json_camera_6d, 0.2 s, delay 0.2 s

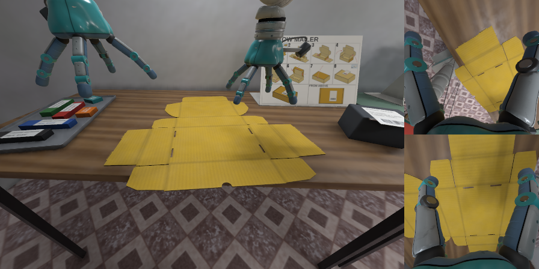R 146 -106 380, 0 83 56, -71 39 -58, 126, tips 0 -76 121, 91 0 112, 0 91 112, -91 0 112. L -195 -101 279, 0 83 56, -31 -53 79, 126, tips 0 94 108, 94 0 109, 0 -94 109, -94 0 109. Base. Head 2 34. Camera 1029, 0 -83 -56
{"right": {"position": [0.146, -0.106, 0.380], "rotation": [0.700, 0.396, -0.594, -0.714, 0.394, -0.579], "gripper": 0.126, "thumb": [0.000, -0.076, 0.121], "index": [0.091, 0.000, 0.112], "middle": [0.000, 0.091, 0.112], "ring": [-0.091, 0.000, 0.112]}, "left": {"position": [-0.195, -0.101, 0.279], "rotation": [-0.952, 0.170, -0.255, -0.307, -0.531, 0.790], "gripper": 0.126, "thumb": [0.000, 0.094, 0.108], "index": [0.094, 0.000, 0.109], "middle": [0.000, -0.094, 0.109], "ring": [-0.094, 0.000, 0.109]}, "base": [0.000, 0.000, 0.000], "head": [0.033, 0.594]}

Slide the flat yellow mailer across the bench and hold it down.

{"right": {"position": [0.126, -0.061, 0.442], "rotation": [0.768, 0.357, -0.531, -0.640, 0.437, -0.632], "gripper": 0.126, "thumb": [0.000, -0.076, 0.122], "index": [0.074, 0.000, 0.123], "middle": [0.000, 0.074, 0.123], "ring": [-0.074, 0.000, 0.123]}, "left": {"position": [-0.206, -0.059, 0.291], "rotation": [-0.735, 0.378, -0.563, -0.678, -0.408, 0.611], "gripper": 0.126, "thumb": [0.000, 0.094, 0.107], "index": [0.096, 0.000, 0.108], "middle": [0.000, -0.096, 0.108], "ring": [-0.096, 0.000, 0.108]}, "base": [0.000, 0.000, 0.000], "head": [0.032, 0.594]}
